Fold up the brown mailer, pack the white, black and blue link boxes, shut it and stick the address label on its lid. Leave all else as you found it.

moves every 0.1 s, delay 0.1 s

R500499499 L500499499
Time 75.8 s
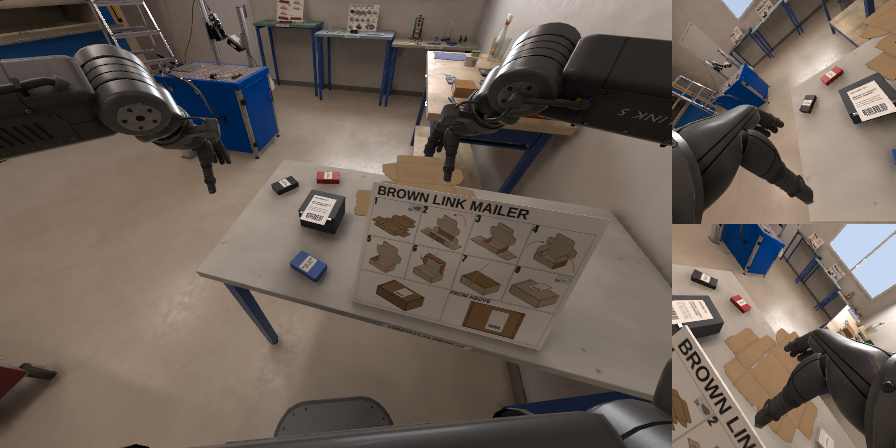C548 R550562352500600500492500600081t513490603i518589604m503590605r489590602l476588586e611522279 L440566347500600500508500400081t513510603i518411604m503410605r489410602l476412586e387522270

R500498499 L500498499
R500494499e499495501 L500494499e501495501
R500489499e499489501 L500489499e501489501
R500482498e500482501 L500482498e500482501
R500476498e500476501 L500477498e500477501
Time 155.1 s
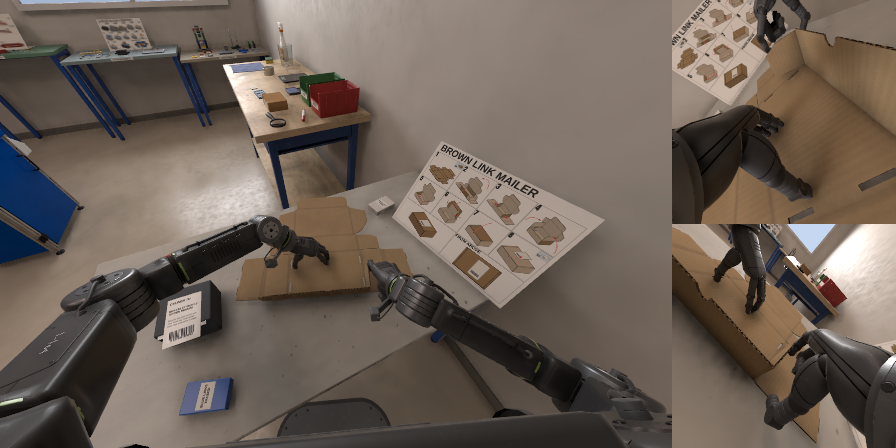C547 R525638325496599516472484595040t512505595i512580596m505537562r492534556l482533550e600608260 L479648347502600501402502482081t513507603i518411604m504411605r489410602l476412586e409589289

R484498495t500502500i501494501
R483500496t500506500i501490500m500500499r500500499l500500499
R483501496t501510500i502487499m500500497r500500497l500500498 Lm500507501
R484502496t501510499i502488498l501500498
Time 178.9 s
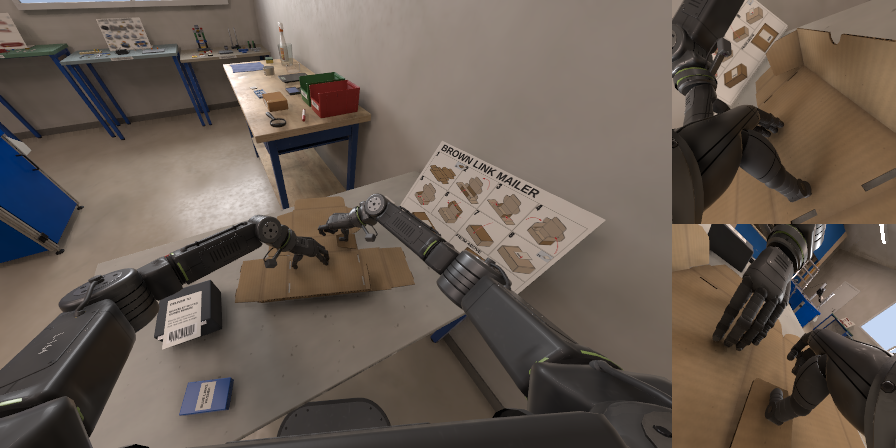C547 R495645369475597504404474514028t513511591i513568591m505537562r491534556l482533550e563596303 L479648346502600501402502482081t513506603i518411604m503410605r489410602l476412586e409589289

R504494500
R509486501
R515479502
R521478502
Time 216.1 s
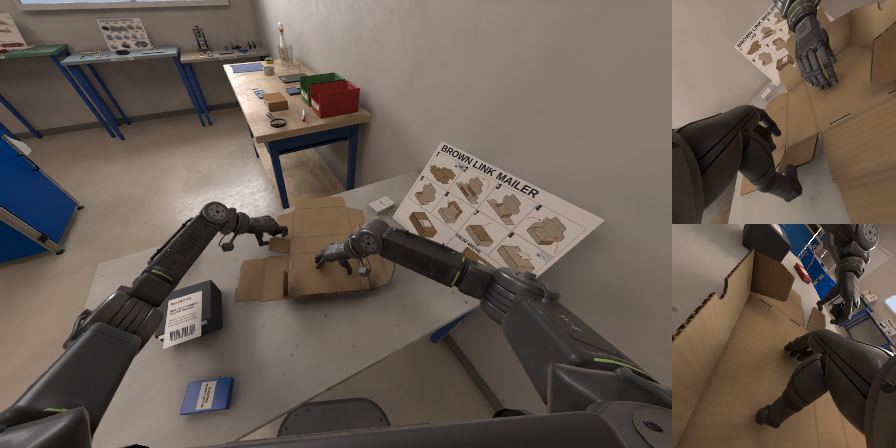C547 R497649342498600502403497524081t513492602i518590604m503589605r490589602l477588586e582597296 L451642365523597509410525465028t512489590i513432591m505463562r492466555l482467550e410597283

L491505499
L484518498
L481527497t501501500
L485524498t499503501
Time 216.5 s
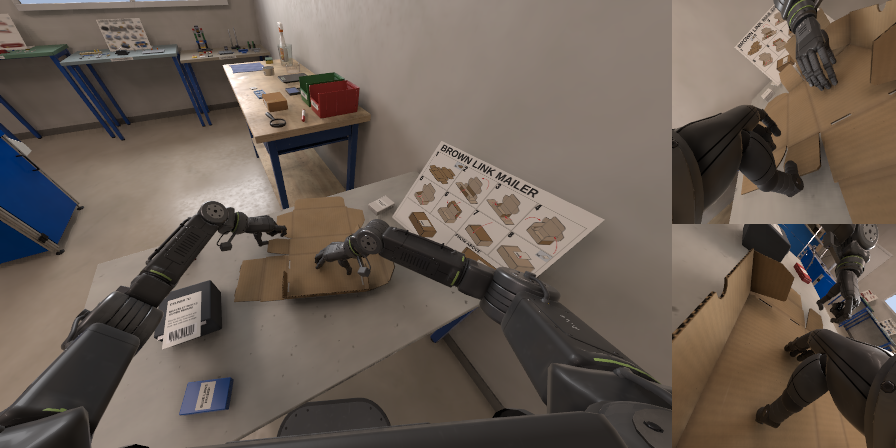C547 R497648342498600501403497524081t513493602i518590604m504590605r490589602l477588586e581597296 L449643364524597509410525465025t515486589i513432591m505463562r492466555l482467550e409597282

Lt498503501
hold
hold
hold
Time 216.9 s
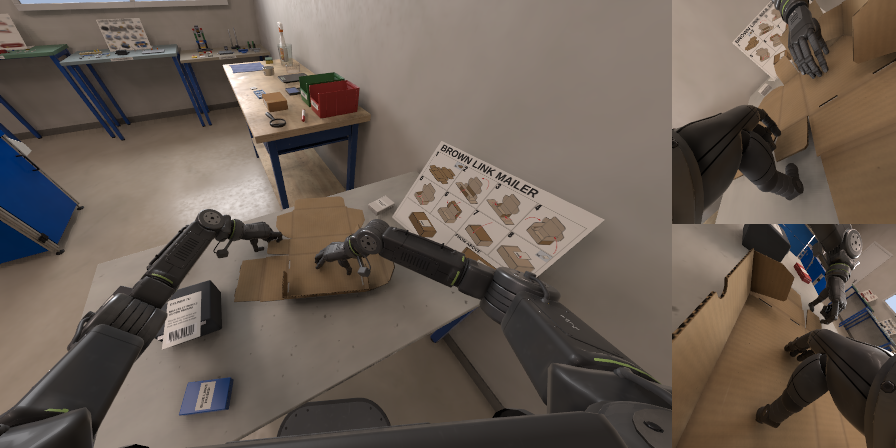C547 R497648342498600501403498524081t513493602i518590604m504590605r490589602l477588586e581597296 L445648364524597509410526465028t513489590i513432591m505463562r492466555l482467550e410598282

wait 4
Rm499501501
hold
hold
L502504501
L506507503
L510507503
L512504503
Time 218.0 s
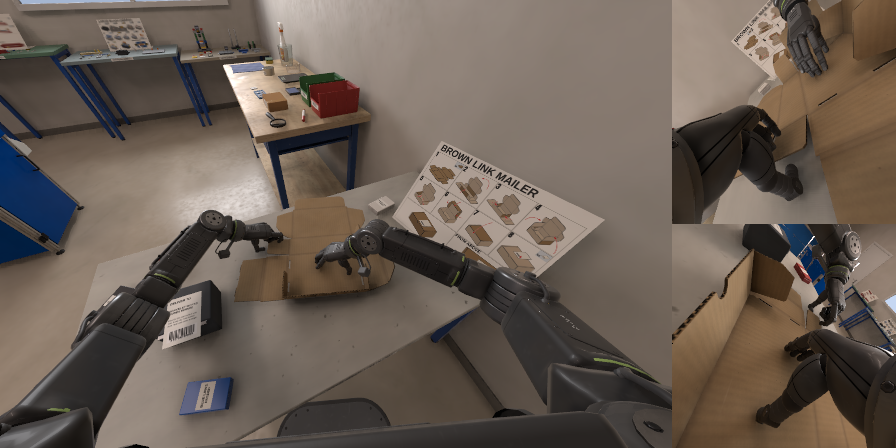C547 R497648342498600501403497524081t513493602i518590604m503590605r490589602l477588586e581597296 L446650364524597509410526465028t513489590i513432591m505463562r492466555l482467550e411598283

L513500502
L512498502
L510495501
L509493501
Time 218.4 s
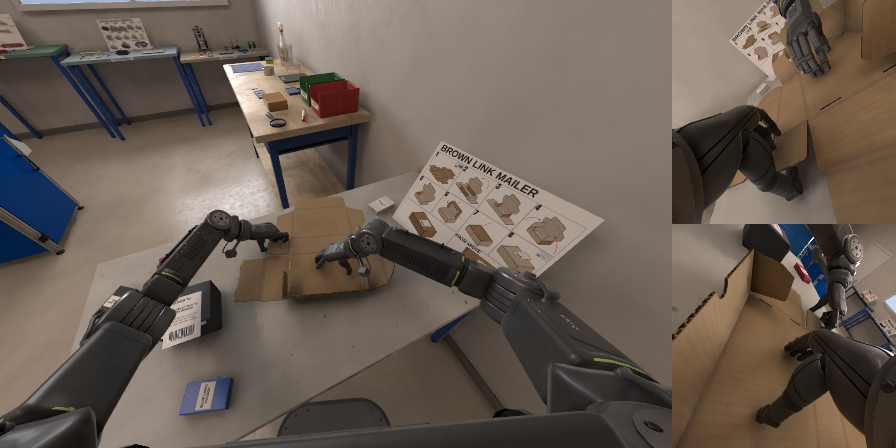C547 R497648342498600501403497524081t513493602i518590604m503590605r490589602l477588586e581597296 L450650365524597509410526465028t513489590i513432591m505463562r492466555l482467550e413599284

L507489501
L507486501
L508483501e494495501
L510482501
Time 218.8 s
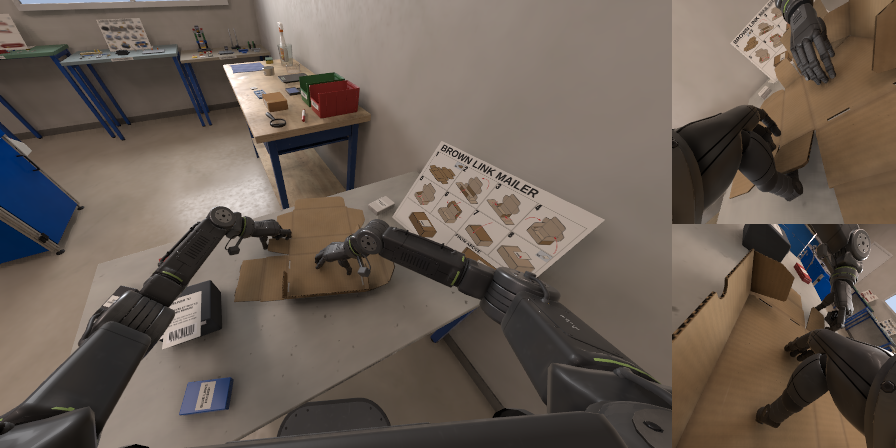C547 R497648342498600501403497524081t513492602i518590604m503590605r490589602l477588586e581597296 L453646365524597509410525465028t513489591i513432591m505463562r492466555l482467550e413599284

L513482501
L516482502
L519484502
L522487502
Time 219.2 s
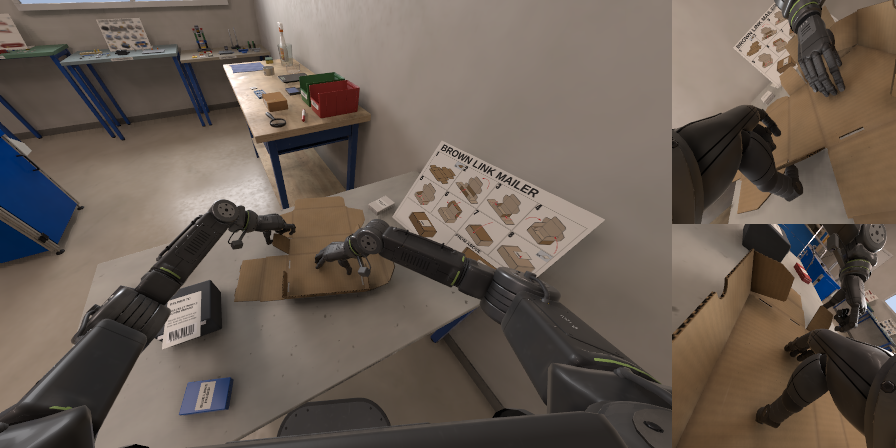C547 R497648342498600501403497524081t513492602i518590604m503590605r490589602l477588586e581597296 L457640366524597509410525465029t513489591i513432591m505463562r492466555l482467550e411597284

L524490502
L525493503
L526497503
Rm499501500 L525501503
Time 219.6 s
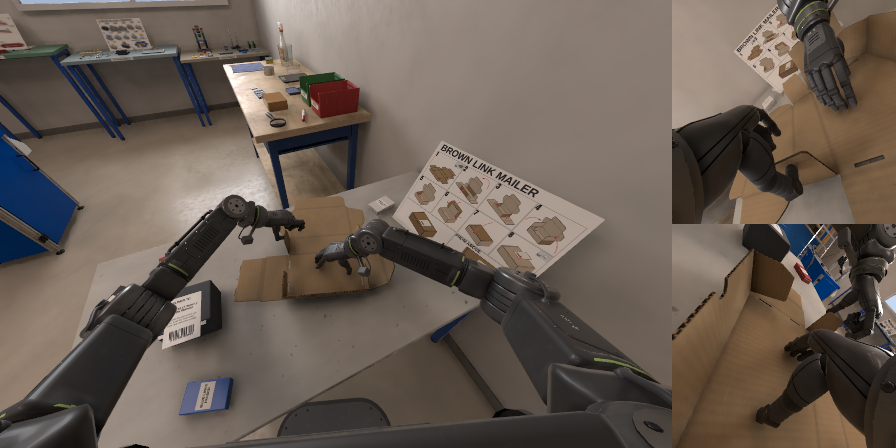C547 R497648342498600501403497524081t513492602i518590604m503590605r490589602l477588586e581597296 L465637367524597509410526465029t513489591i513432591m505463562r492466555l482467550e413597286

L525506502
L524509502
Rm499501501 L522512502
R501509499 L520514502
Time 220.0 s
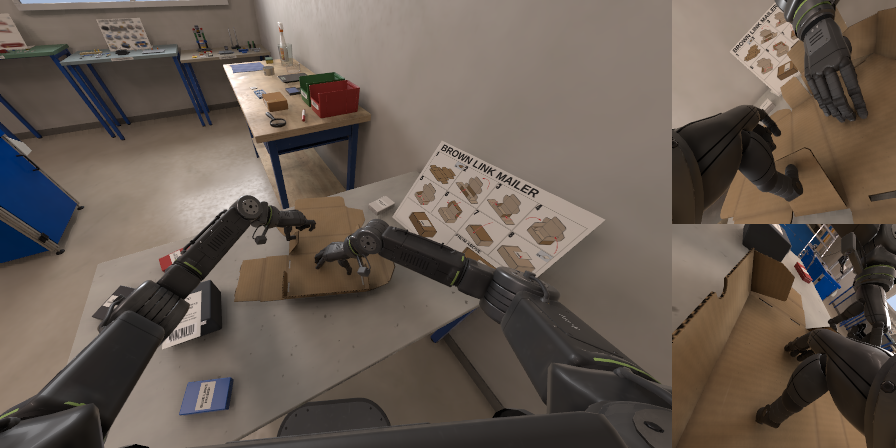C547 R497648342498600501403498524081t513492602i518590604m503590604r490589602l477588586e581597296 L472638368524597509410526465029t513489591i513432591m505463562r492466555l482467550e418598288

L517516502
L514517501
L510516501t501501500
Rm499501502 L507514500
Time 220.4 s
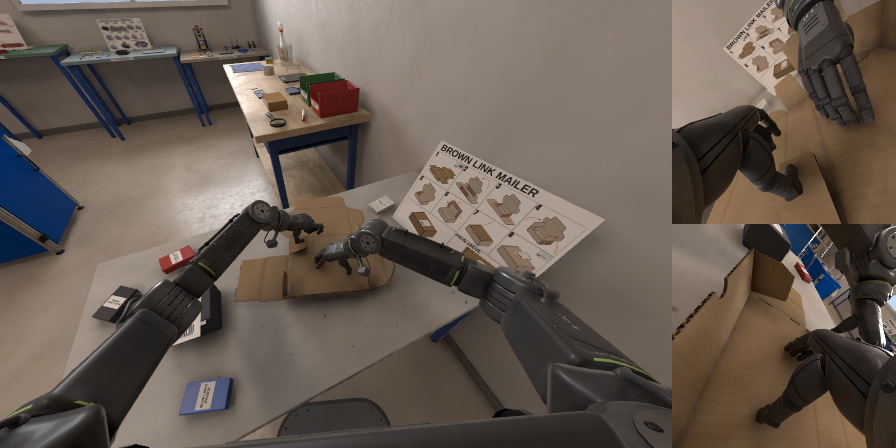C547 R497648342498600501403498524081t513492602i518590604m503590604r490589602l477588586e581597296 L479644368524597509410526465028t513489590i513432591m505463562r492466555l482467550e423599289

L504510500
L501504500
L496494500
L491485499
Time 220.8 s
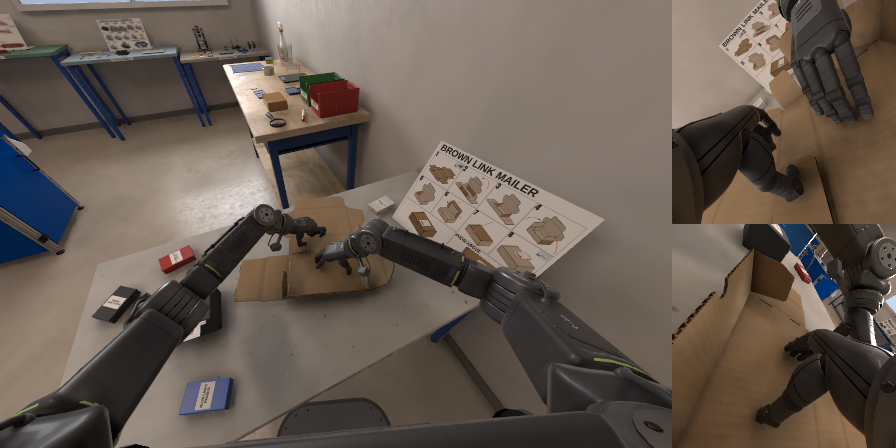C547 R497648342498600501403497524081t513493602i518590604m503590605r490589602l477588586e581597296 L480647368524597509410526465029t513490591i513432591m505463562r492466555l482467550e425600289

L485480499t500500499
L479478498t499499499
L475481498e478491497
L471484497t499500500e478492495
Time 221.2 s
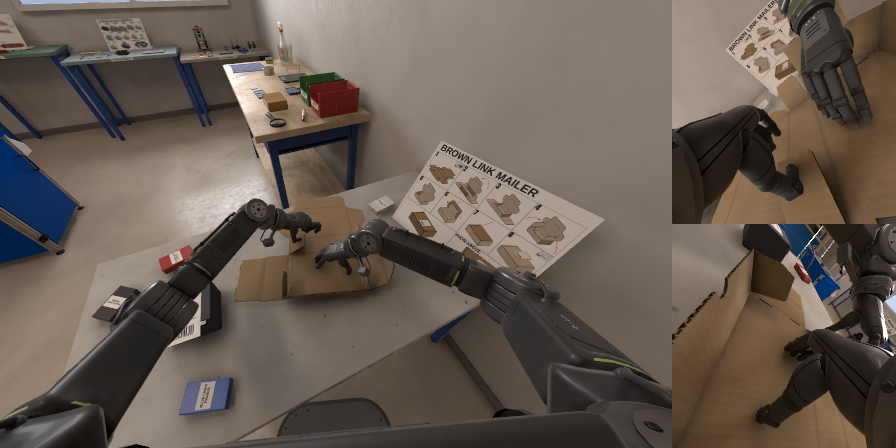C547 R497648342498600501403497524081t513493602i518590604m503590605r490589602l477588586e581597296 L475640368524597510410526464028t513489590i513432591m505463562r492466555l482467550e421599289

L468488497
L467489495t500501500
L464487483
L461484470
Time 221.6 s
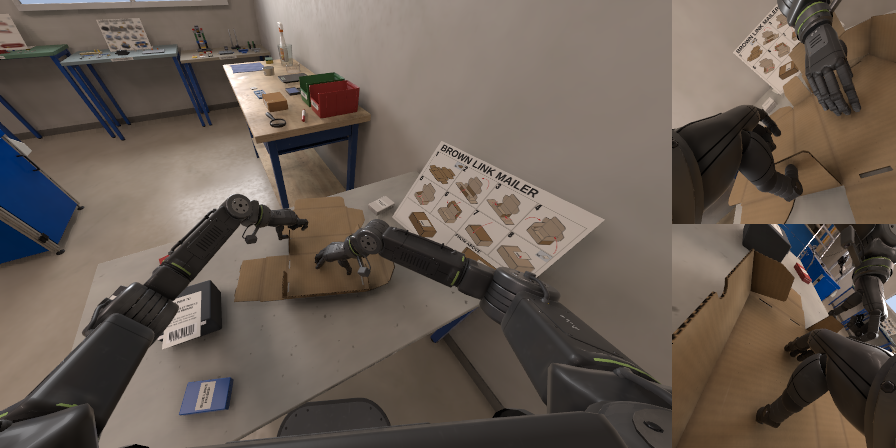C547 R497648342498600501403497524081t513492602i518590604m503590605r490589602l477588586e581597296 L465636366524597510410526465029t513489590i513432591m505463562r492466555l482467550e414597286

L456488459
L453495456
L451506458
L450515461
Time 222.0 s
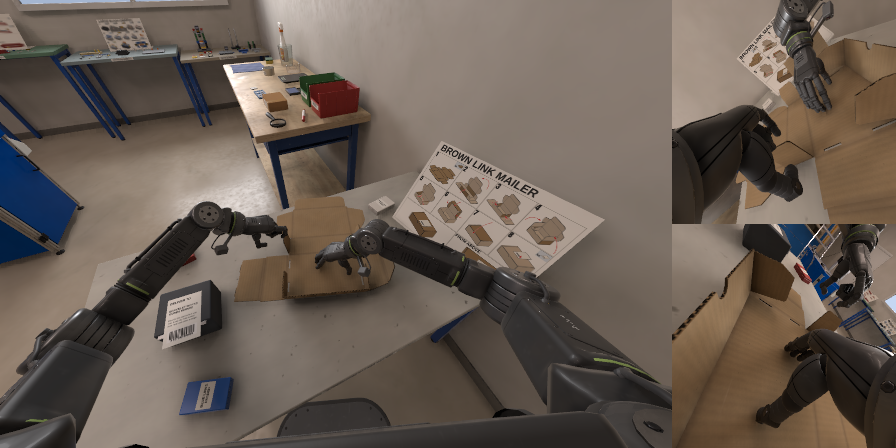C547 R497648342498600501403497524081t513492602i518590604m503590605r490589602l477588586e581597296 L451632354524597510410526464029t513489590i513432591m505463562r492466555l482467550e400597275

L449522463
L450526465e476496463
Rm500501501 L460534471e485499471
L472540478
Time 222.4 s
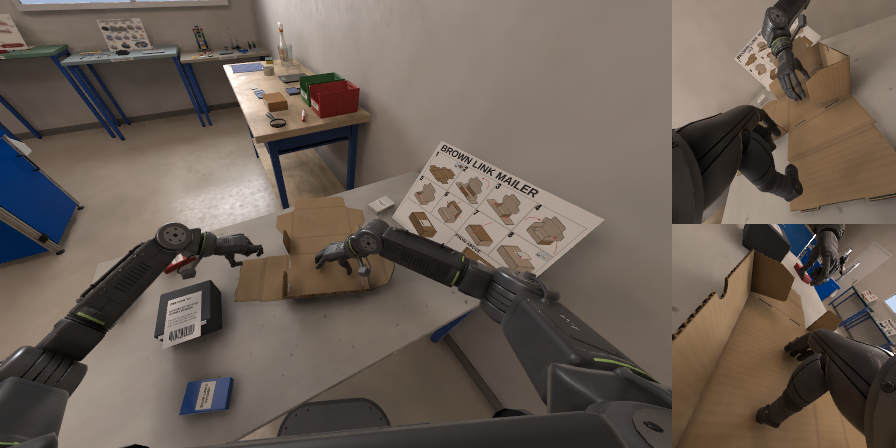C547 R497648342498600501403497524081t513492602i518590604m503590605r490589602l477588586e581597296 L435639342524597510410526465029t513489590i513432591m505463562r492466555l482467550e390596261

L486533487
L494519494
hold
hold
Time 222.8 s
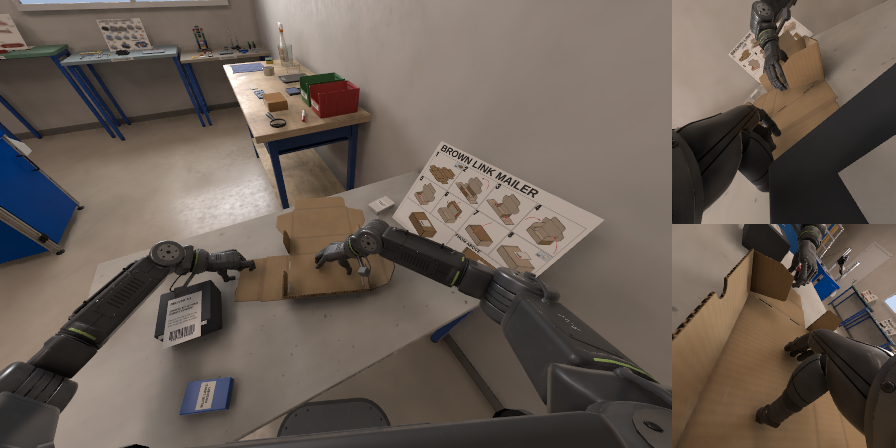C547 R497649343498600501403497524081t513492602i518590604m504590605r490589602l477588586e581597296 L430649337524597510410526465029t513489590i513432591m505463562r492466555l482467550e389598256

hold
L500500500
hold
hold
Rm499501501
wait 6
L502504500
L504507500
L507507500
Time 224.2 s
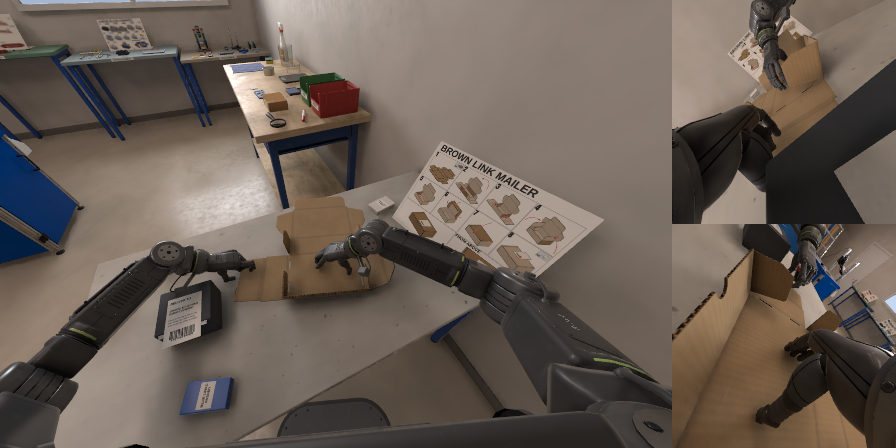C547 R497649343498600501403497524081t513492602i518590604m503590605r490589602l477588586e581597296 L430649337524597509410526465029t513489590i513432591m505463562r492466555l482467550e389598256

Rt498501500 L508505501
Rm499502500 L508502501
L507502501
Lt501500500
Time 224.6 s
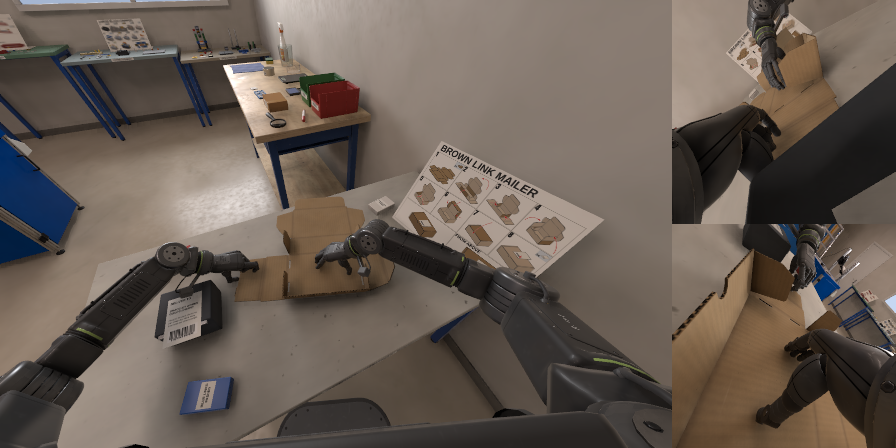C547 R497649343498600501403498524081t513492602i518590604m503590605r490589602l477588586e581597296 L432651338524597510410525464029t512490591i513432591m505463562r492466555l482467550e390599257

Lt501499500
Rm500502501 L504502500
L504501500
Rt499502500 L504499500
Rm500502502 L504497500t502497499
L504494500
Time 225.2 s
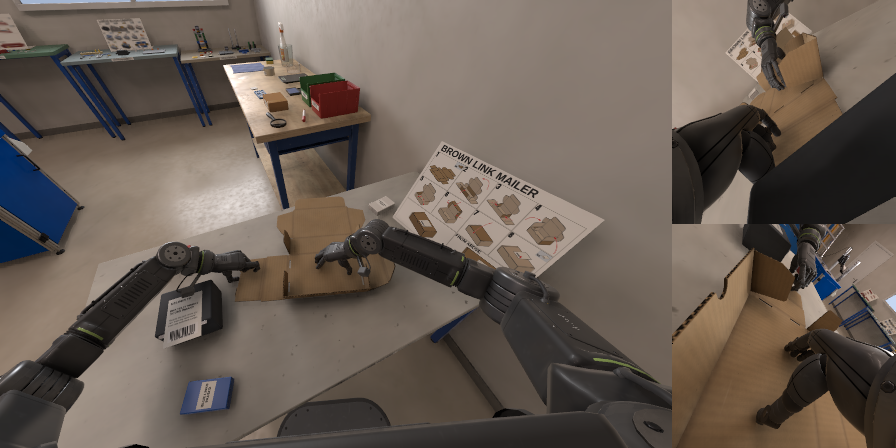C547 R497649343498600501403498524081t513492602i518590604m503589604r490589602l477588586e581597296 L433650338523597509410525464030t512491591i513432591m505463562r492466555l482467550e391599257

Rt499502501 L504492500t502496499
Rm499503502 L505490500
L506489500
Rt500501500 L508488501t503495498
